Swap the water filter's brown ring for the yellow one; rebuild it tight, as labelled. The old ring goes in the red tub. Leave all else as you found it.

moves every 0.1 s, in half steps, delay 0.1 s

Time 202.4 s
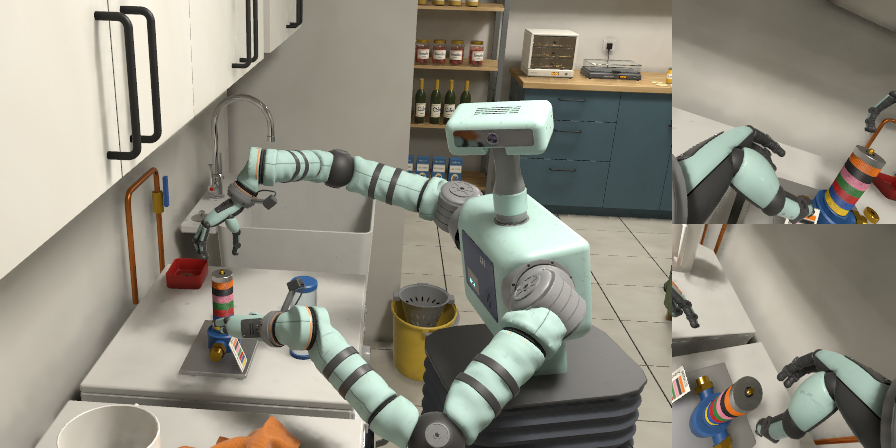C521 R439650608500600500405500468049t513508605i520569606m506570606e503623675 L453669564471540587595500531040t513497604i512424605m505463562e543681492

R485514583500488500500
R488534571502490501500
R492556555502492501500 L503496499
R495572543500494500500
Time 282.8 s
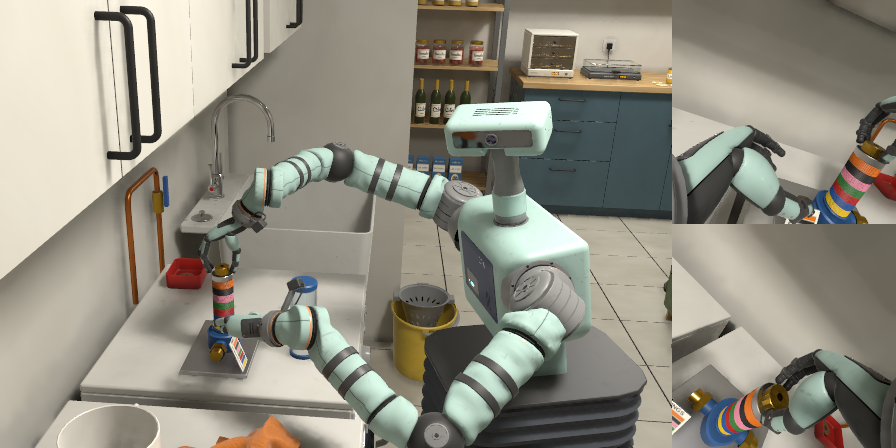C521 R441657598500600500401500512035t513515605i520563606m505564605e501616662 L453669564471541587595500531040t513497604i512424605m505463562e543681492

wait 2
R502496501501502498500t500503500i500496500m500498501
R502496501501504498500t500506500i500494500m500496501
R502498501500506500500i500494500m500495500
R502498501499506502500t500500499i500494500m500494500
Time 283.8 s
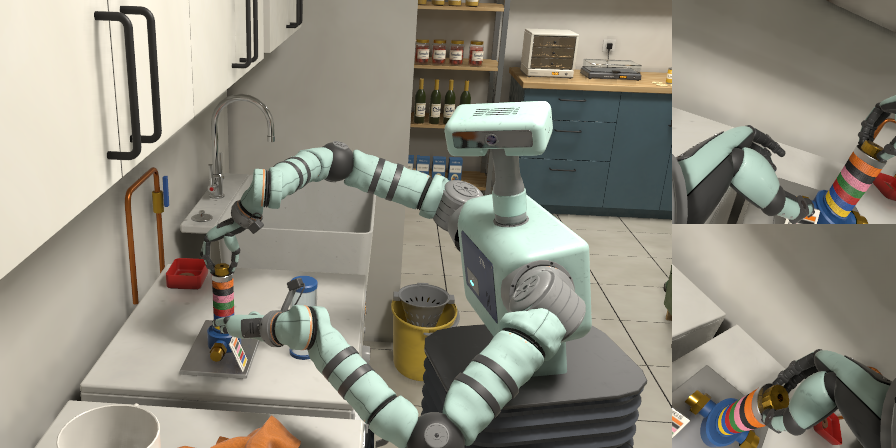C521 R441657598500600500402500518025t512517604i520554606m505555606e501615660 L453669564471540587595500531040t513497604i512424605m505463562e543681492

R504498502500530500500t501505500i499495499m500498499e501482468
R506496500500550500500t501516497i498490497m500494497
R504498500500560500500t502524494i498485496m499490495
R504498500500562500500t502524492i497484494m499487494
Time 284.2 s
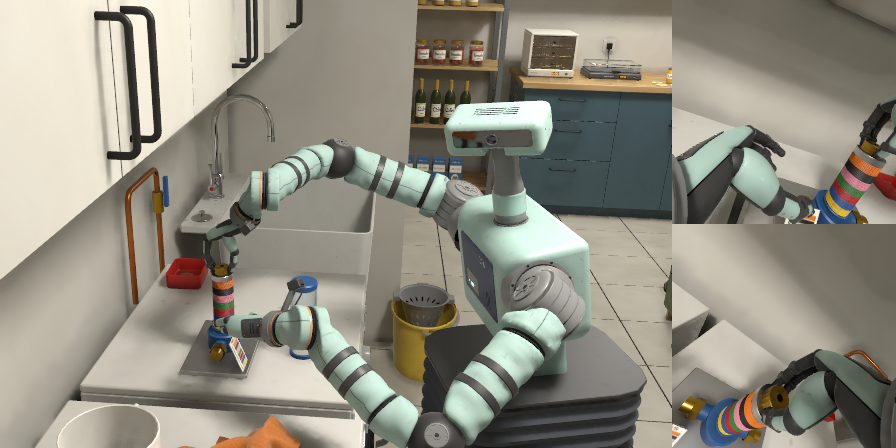C521 R441657598500600500408500538023t513518604i520553606m505554606e501612655 L453670564471541587595500531040t513497604i512424605m505463562e543682492

R506496502500562500500t504525492m499486494
R506496502500556500500
R506496500502536501500
Ri497485495
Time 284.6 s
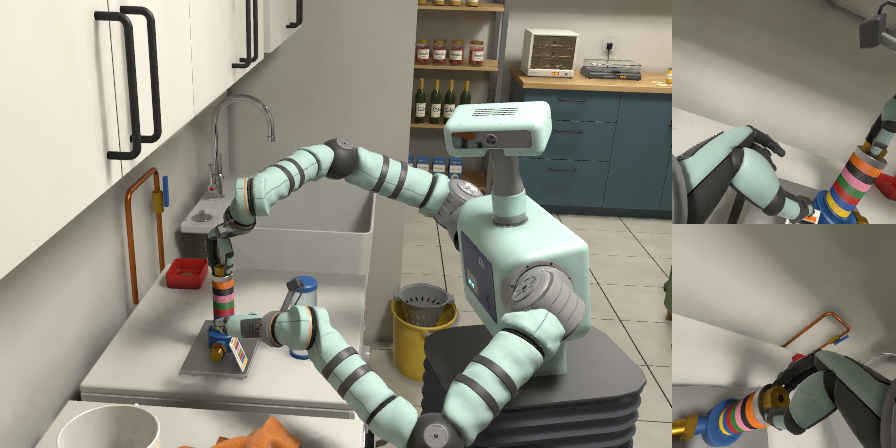C521 R441657598500600500436500577020t512519604i520551606m505553605e502608640 L453669564471540587595500531040t513497604i512424605m505463562e543682492

R506496500500502500500
hold
R504498500500502500500t503522493i498485495m500488495
R504498500500516500500t502519495i498487495m500490496
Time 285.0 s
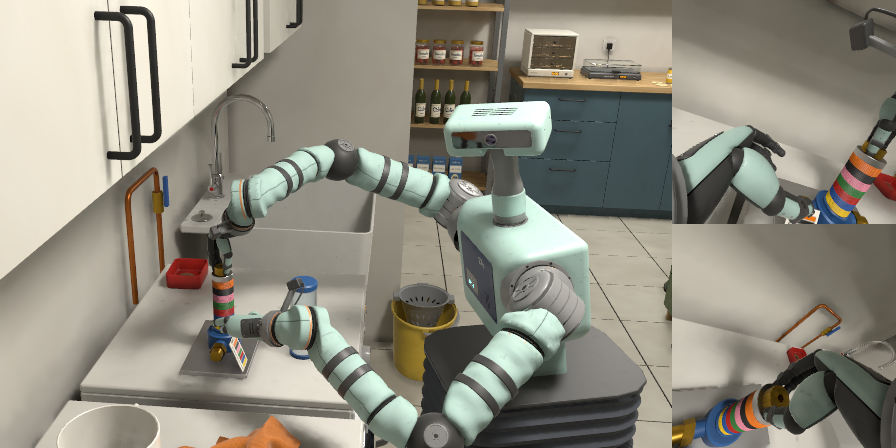C521 R441656598500600500438500579020t512520604i520552606m505553605e502608640 L453669564471541587595500531040t513497604i512424605m505463562e543682492

R504500500498530499500t502513497i498491497m500493497
R504500500498524499500t501505499i499497499m500497499
R504500500500504500500t501500500i499501500m499500500
R504500500500458500500t501499500i499501500m500501500
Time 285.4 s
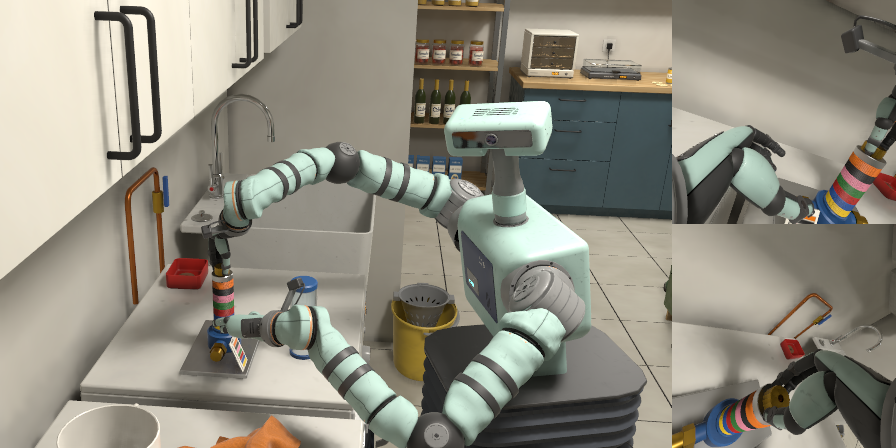C521 R441656598500600500451500587022t512519604i521552606m505555606e503609635 L453669564471540587595500531040t513497604i512424605m505463562e543682492

R503500499501414498500t501498500i499502500m500501500
R502500501498394499500t500498500i500502500m500502500
R502500501498390499500t500495499i500506499m500505499
R503500499498390499500t500495500i500511499m500508499
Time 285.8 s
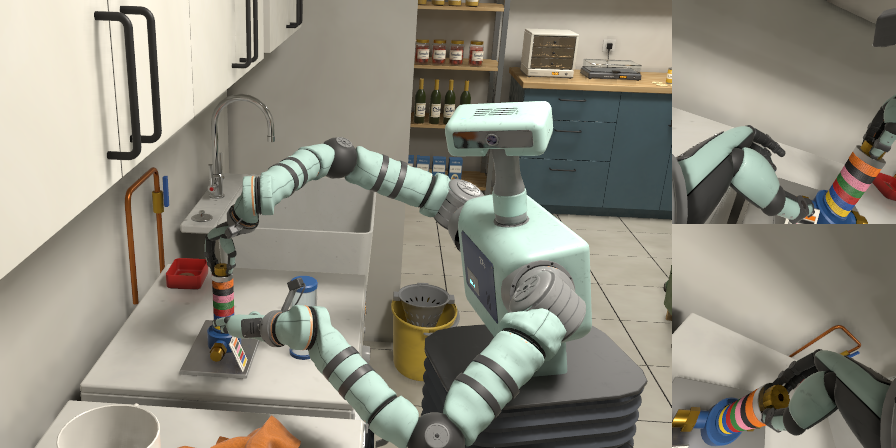C521 R441656598500600500414500551027t513517604i520556606m505557606e501610651 L453669564471540587595500531040t513497604i512424605m505463562e543681492

R501500498500390500500t500504500i500498499m501496499
R500498500500390500500i500499500m501496501
R501496503497398501500i500500499m500496500
R503494503497438501500t500501500i500499499m500499499
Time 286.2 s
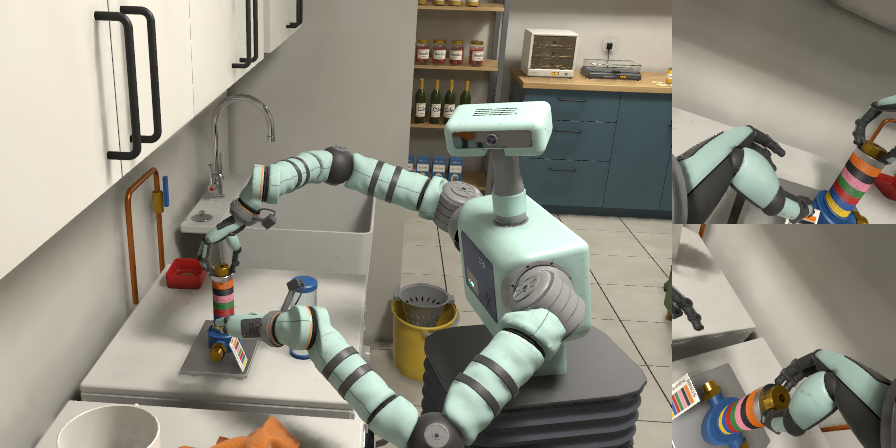C521 R441657597501600501404501471029t513517604i520559606m505559606e501621669 L453669564471540587595500531040t513497604i512424605m505463562e543681492

R504496502497488501500t500505499i500496499m500497498
R503498499498544499500t500509498i500494499m500495498
R503496499500586500500t501511498i499495500
R503496499500602500500
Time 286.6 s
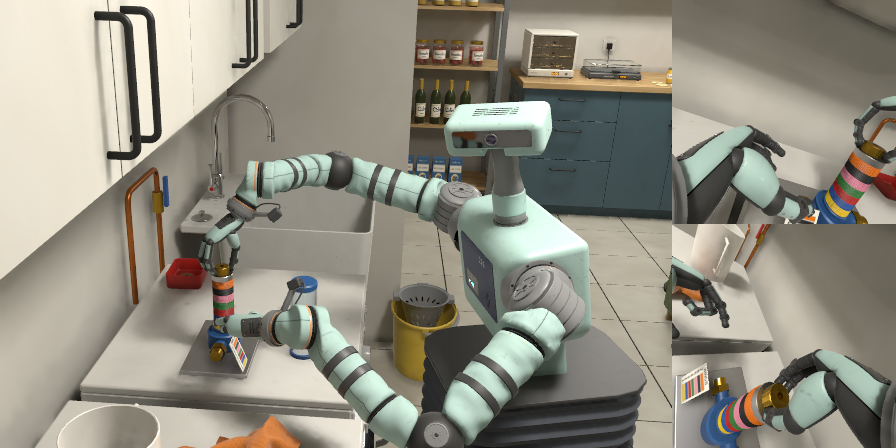C521 R441657598501600500405501467024t512520604i520556604m505556604e501620669 L453669564471541587595500531040t513497604i512424605m505463562e543681492

R503496499500606500500i499496499m500497499
R502498501502608501500t504509498i500495499m500496499
R502498501502608501500
R502498501502608501500t506510498
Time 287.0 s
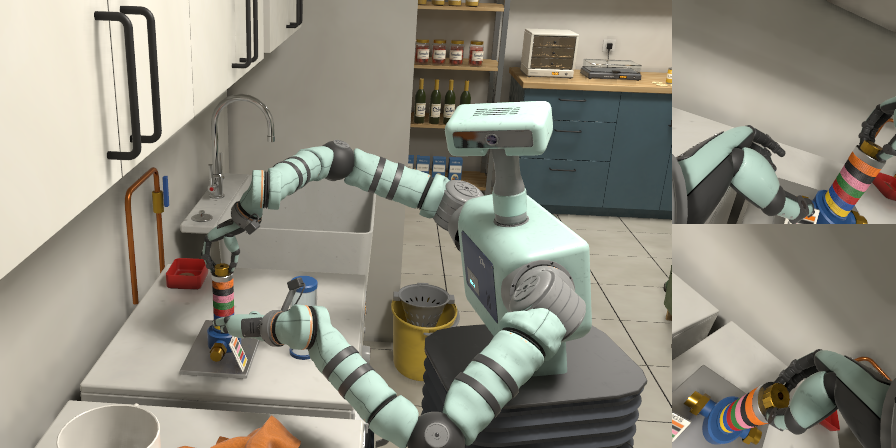C521 R442657598501600499407501536022t510521604i520555605m505555604e501613656 L453669564471541587595500531040t513497604i512424605m505463562e542681492

R503498499502602501500t505507499i499497499m500497499
R503496499502566501500t502503500i499499500m500499500
R502496501502520501500t500499500i500501500m500501500
R501498503502472501500i500501500
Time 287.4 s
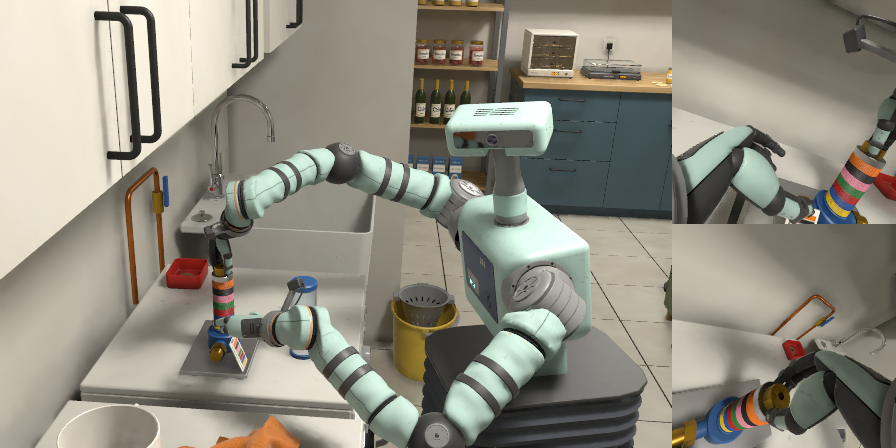C521 R442657598501600500450501587023t509520604i520555605m506556605e503609635 L453669563471540587595500531040t513497604i512424605m505463562e542682492

R502498501500436500500t501498500i500502500m500501500
R502498501500420500500t501498500i500503500m500502500
R501496503499418502500t501497500i500504500m500503500
R502496501497418501500t500499500m500503499
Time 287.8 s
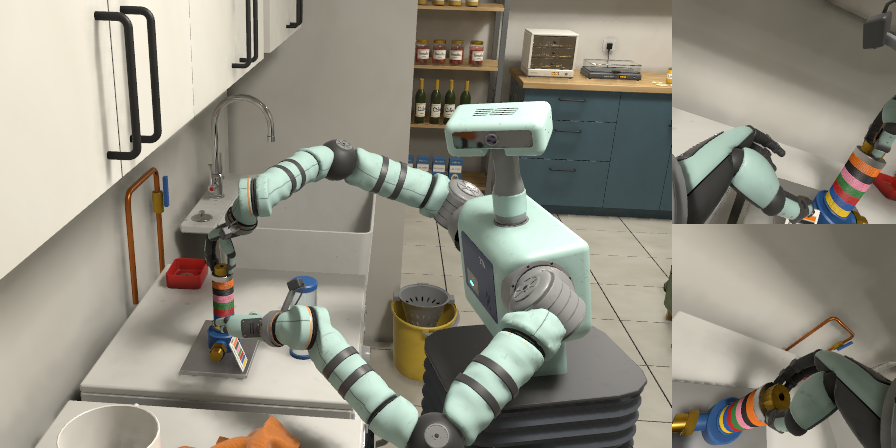C521 R441657598500600501416500554028t509518604i520558605m506558605e501612652 L453669564471540587595500531040t513497604i512424605m505463562e543681492

R502496501498424499500t501499500i500503500m500504500
R501496503500452500500t502499500i500502500
hold
hold
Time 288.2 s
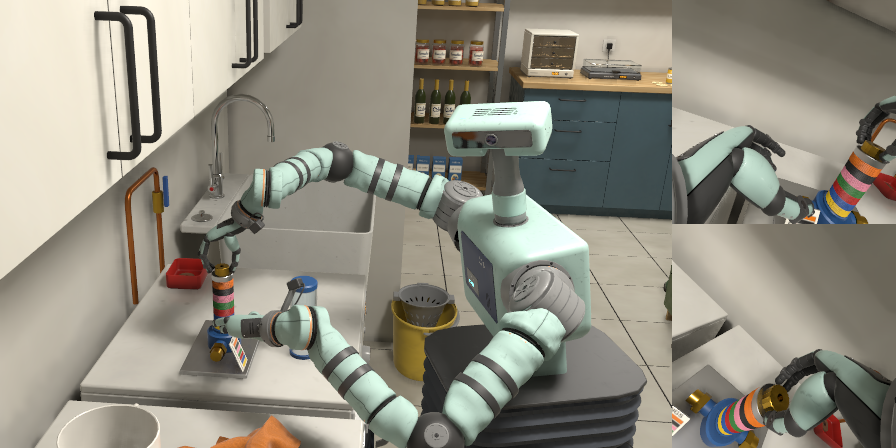C521 R441657598500600500401500512033t511516604i520562605m506562605e501616662 L453669564471541587595500531040t513497604i512424605m505463562e543681492

R503498499i500501500
hold
hold
R504498502500502500500t501504501i500496501m500496501
